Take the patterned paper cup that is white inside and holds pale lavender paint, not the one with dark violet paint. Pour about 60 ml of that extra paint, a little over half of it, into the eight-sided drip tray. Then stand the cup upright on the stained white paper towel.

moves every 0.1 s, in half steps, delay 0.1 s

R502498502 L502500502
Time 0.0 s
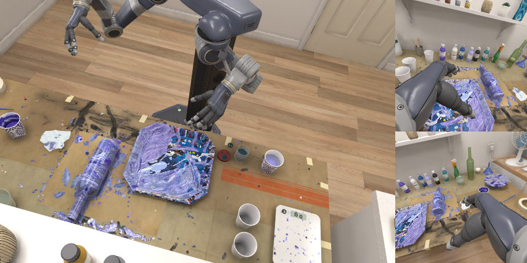C554 R417681470550572451431499428096t515488623i521606624m504606625r487607622l472604602e421714549 L517686402425566498506510599096t515512623i521394624m504394625r487393622l472396602e583714474

L504500497500498500500
L507500493500494500500
L514502484500486502500
L521504473500478502500
L527504464500470502500
L535506461498464502500
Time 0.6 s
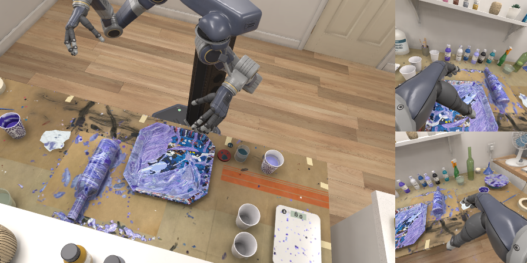C554 R417681470550572451431499428096t515488623i521606624m504606625r487607622l472604602e421714549 L519686398425565491496509599096t515512623i521394624m504394625r487393622l472396602e583714475

L541508460499462504500
L544508464501462504500
L546508468500462502500
L549508471500462502500
L551508475500462502500e482518498
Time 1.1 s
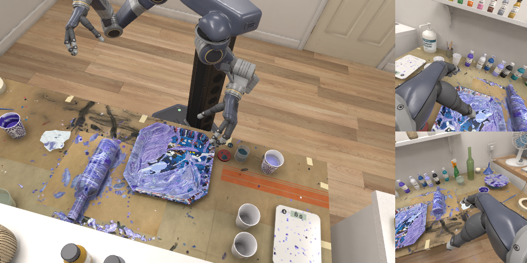C554 R417681470550572451431499428096t515488623i521606624m504606625r487607622l472604602e421714549 L530688386431563465462509592096t515512623i521394624m504394625r487393622l472396602e580717476

L554510479500462502500e477520497
L554510483500462502500e480518499
L555510487500462502500e482516498
L556510493501462504500e480516499
L556510497501462504500e480518499
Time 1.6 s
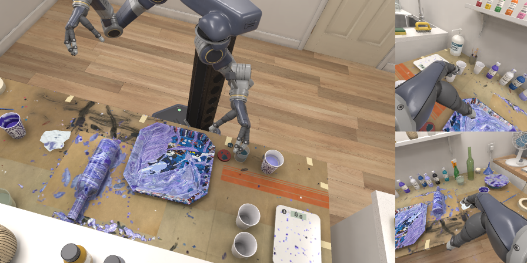C554 R417681470550572451431499428096t515488623i521606624m504606625r487607622l472604602e421714549 L545691379446562443431507572096t515512623i521394624m504394625r487393622l472396602e574721476

L557512500500462502500e478516499
L557512504500462502500e476516499
L556512511500462502500e473516498
L554512515500462502500e473516498
L555512519500462502500e473516498
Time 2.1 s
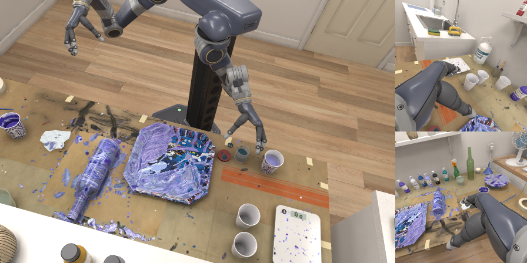C554 R417681470550572451431499428096t515488623i521606624m504606625r487607622l472604602e421714549 L561694378468560427410504543096t515512623i521394624m504394625r487393622l472396602e567726476

L551514521500462502500e471516498
L550514526501462504500
L548514530501462504500
L545514532500464502500
L541512533500468502500
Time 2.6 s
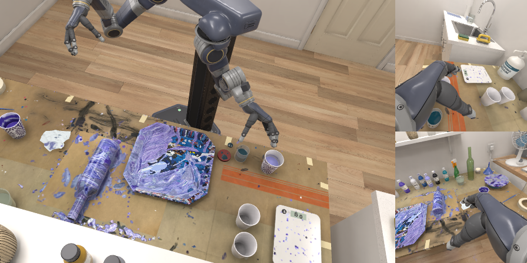C554 R417681470550572451431499428096t515488623i521606624m504606625r487607622l472604602e421714549 L576698384494560420400501508096t515512623i521394624m504394625r487393622l472396602e559730476

L530510528500474502500
L519508520500482502500
L512504513500490500500
hold
hold
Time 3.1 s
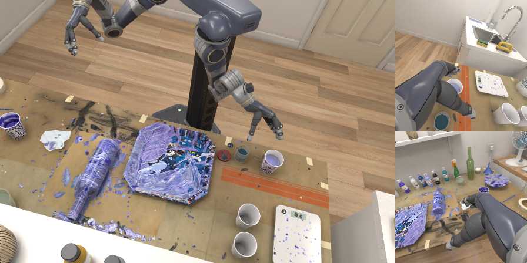C554 R417681470550572451431499428096t515488623i521606624m504606625r487607622l472604602e421714549 L584701390511560420401500487096t515512623i521394624m504394625r487393622l472396602e553733476

hold
hold
Le484508486
Le469512478
L502500502e465512480
L511504505500502500500e467508492
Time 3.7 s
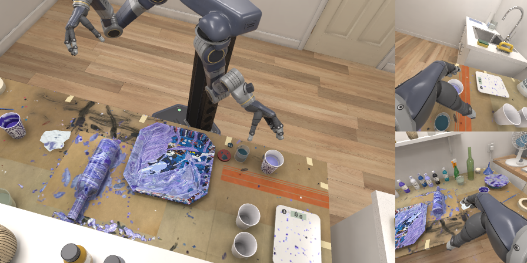C554 R417681470550572451431499428096t515488623i521606624m504606625r487607622l472604602e421714549 L584701390511560421401500487096t515512623i521394624m504394625r487393622l472396602e549734473

L522508511500504502500e464506503
L541514521500506502500e453504508
L552518527500508500500e453504514
L546520530500508498500e467500525
L536522529500506498500e477494535
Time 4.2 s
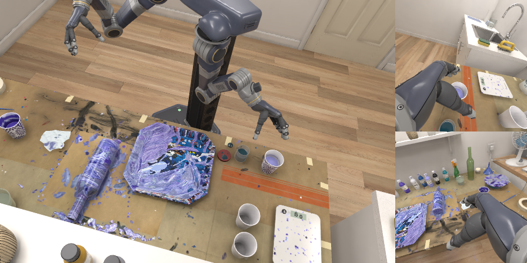C554 R417681470550572451431499428096t515488623i521606624m504606625r487607622l472604602e421714549 L592704394507560420400500492096t515512623i521394624m504394625r487393622l472396602e538736474

L532524530500504500500
L531526532500506500500
L531542534500508500500
L529560536500508502500
L519566520500506502500
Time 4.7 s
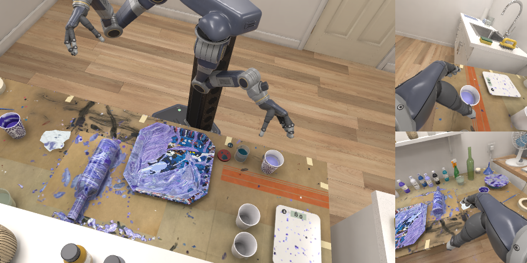C554 R417681470550572451431499428096t515488623i521606624m504606625r487607622l472604602e421714549 L600712402502560420400501499096t515512623i521394624m504394625r487393622l472396602e534732489

L507562495
L502546486
R502500500 L503526490500500500500
L501512496
hold
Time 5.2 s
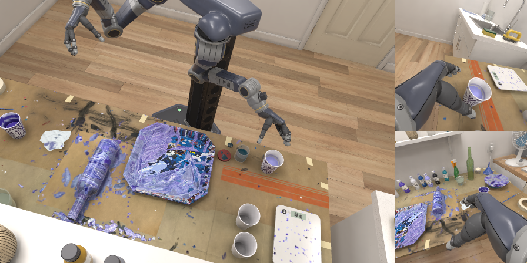C554 R417681470550572451431499428096t515488623i521606624m504606625r487607622l472604602e421714549 L602726402499560420400500502096t515512623i521394624m504394625r487393622l472396602e529728498

hold
hold
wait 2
L504500501
L506498501
hold
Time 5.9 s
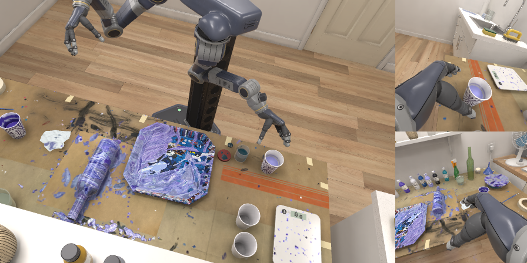C554 R417681470550572451431499428096t515488623i521606624m504606625r487607622l472604602e421714549 L602726402499560420400500502096t515512623i521394624m504394625r487393622l472396602e529728498

hold
hold
L501506496t500497501i500501500m500501500r500501500l500501500
L500512488t500493502i500504501m500502500r500504500l500503502
L501520478t500498500i500501500l500502501
L500526470t500494501i500504501m500504500r500505500l500503502
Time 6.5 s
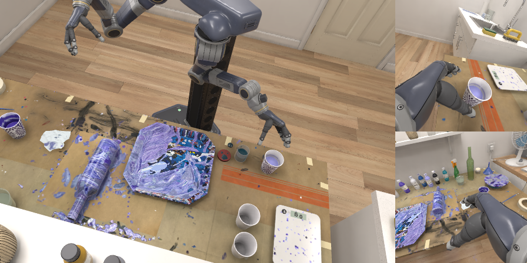C554 R417681470550572451431499428096t515488623i521606624m504606625r487607622l472604602e421714549 L603727401499560420400500502096t515509624i521396625m504395625r488395622l472397603e529728497

L499528466t500499500r500503500l500501501
L501528466t500497501i500504501m500501500r500505500l500503501
L502530467t500493501i500505501m500501500
L500530468t500496500i500504500m500505500r500504500l500503501
L500524472r500503500
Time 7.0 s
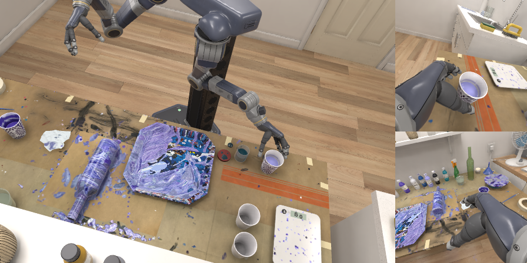C554 R417681470550572451431499428096t515488623i521606624m504606625r487607622l472604602e421714549 L602735392499560420400500502088t515503625i521402626m504398625r488402622l473405607e529732490

L501520478t500500499i500502499m500505500
L500514484i500499500m500501500l499497499
L501508492t500494500i500502500m500502500r500501500
Lt500499500i500501500m500501500
L502500500t500495500i500504500m500502500
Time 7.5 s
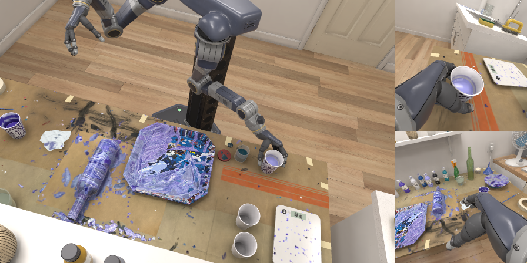C554 R417681470550572451431499428096t515488623i521606624m504606625r487607622l472604602e421714549 L602740386499560420400500502079t515499625i521405626m504404625r488405622l472406607e529733486

Lt500497500m500504500r500504500l500504502
Lt500489500i500510500m500512500r500512500l500511502
Li500511500m500512500r500512500l500511502
Lt500497500i500509500m500506500r500505500
Lt500504500m500505500r500504500l500502500
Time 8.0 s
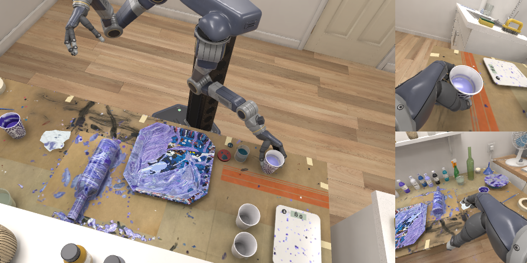C554 R417681470550572451431499428096t515488623i521606624m504606625r487607622l472604602e421714549 L602740386499560420400500502057t515489625i521417626m504416625r488417622l472416609e529733485

Lt500498500i500500499m500501500r500504500l500503500
Lt500492500i500502500m500501500
Lt500487499i500504500m500501500
Lt500490499i500505500m500503499
Lt500489499i500507499m500506499r500502500l500502500
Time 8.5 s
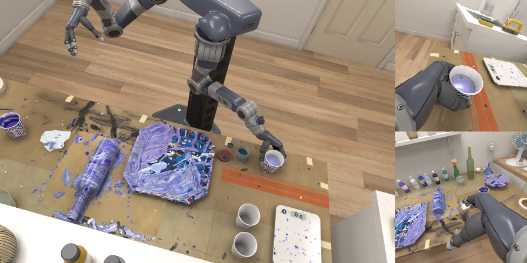C554 R417681470550572451431499428096t515488623i521606624m504606625r487607622l472604602e421714549 L602740386499560420400500502055t515488625i521418626m504417625r488420622l472419609e529733485

Li500508499l500503500
hold
Li500506500r500502500
hold
L500494502t501489499r500502500
L500486502t501488498i500507499m500505499l501502500
L502472502r500502500
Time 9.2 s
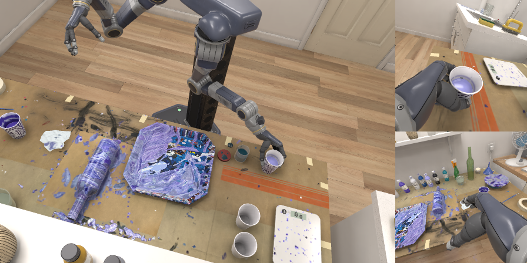C554 R417681470550572451431499428096t515488623i521606624m504606625r487607622l472604602e421714549 L602740386499560420400500502052t515487624i521421625m504419625r488422622l472422609e529733485

L502462502
L500448500
L498438500t501489499r500503499
L494432501
L490432501
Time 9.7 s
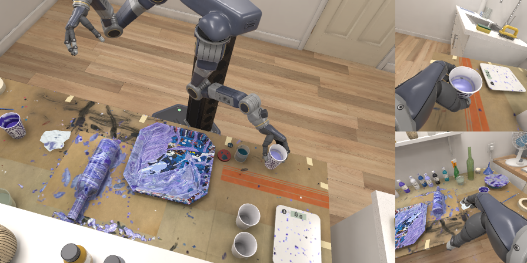C554 R417681470550572451431499428096t515488623i521606624m504606625r487607622l472604602e421714549 L602728386499560420400500501049t515486624i521422625m504420625r488423622l473424609e528736477

L490448501
L494468501
L498484500
hold
hold
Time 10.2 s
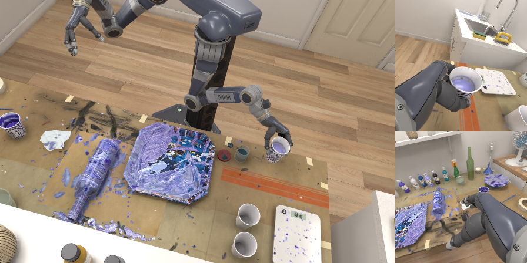C554 R417681470550572451431499428096t515488623i521606624m504606625r487607622l472604602e421714549 L600716385499560420400500502049t515485624i521422625m504421625r488424621l473424609e526737463

hold
L492498497500504500500
L481498491500508500500
L461498481498514500500
L444500471498520500500
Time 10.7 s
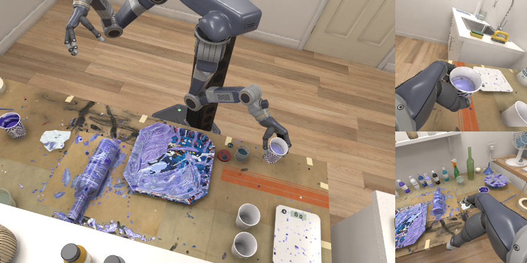C554 R417681470550572451431499428096t515488623i521606624m504606625r487607622l472604602e421714549 L596716384496560420400500506048t515485624i521422625m504421625r488424621l473424609e526737464

L429500465500526498500
L418498461500528498500
L414498459500528500500
L414500461500528500500
L413502465500528498500
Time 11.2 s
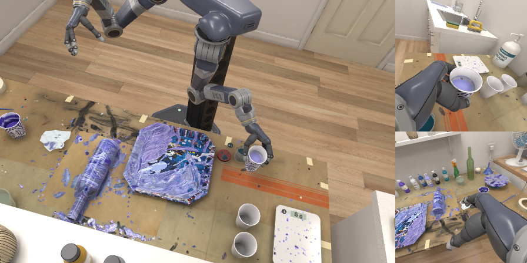C554 R417681470550572451431499428096t515488623i521606624m504606625r487607622l472604602e421714549 L574716373477560424405501530048t515485624i521422625m504421625r488424621l473424609e529737473

L410504474499526496500
L407508482501522494500
L406510490501518492500
L405512499501516492500
L404516507503514490500
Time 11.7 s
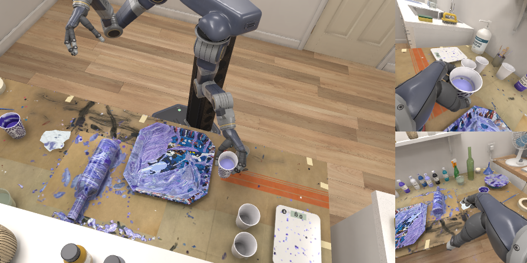C554 R417681470550572451431499428096t515488623i521606624m504606625r487607622l472604602e421714549 L547719368465563430413506549048t515485624i521422625m504421625r488424621l473424609e535735480

L405518513502510488500
L406520519502508488500
L408520522502506486500
L412520522502506484500
L424518520503506477500
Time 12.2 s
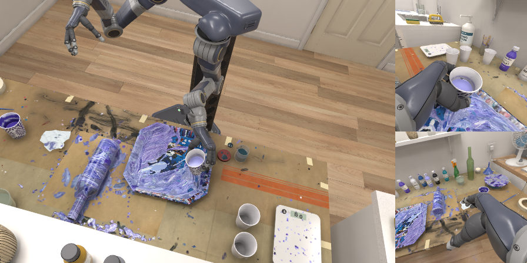C554 R417681470550572451431499428096t515488623i521606624m504606625r487607622l472604602e421714549 L521725372468569435419516556048t515485624i521422625m504421625r488424621l473424609e544732485

L440512516504504469500
L465504511504502467500t500488499i500506500m500504500r500501500l500501500
L489500506506500467500
L502498502505500465500
L504498499505502465500
